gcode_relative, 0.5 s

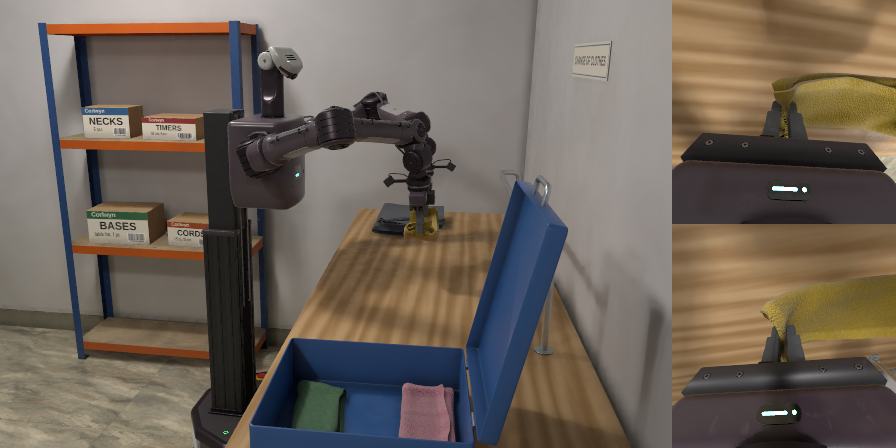R 530 -106 190, 6 9 -99, 1 100 10, 8. L 531 101 189, 7 -10 -99, 0 -100 10, 9. Base. Camera 633 -1866 674, -19 95 -26, 98 20 0

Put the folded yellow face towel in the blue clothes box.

T1 G91 G1 X-0.1 Y-0.4 Z0.0 A0.0 B0.0 C0.0 S5.5
T2 G91 G1 X0.0 Y0.0 Z0.0 A0.0 B0.0 C0.0 S6.0
M100 (base) -4.4 -100.8 0.1
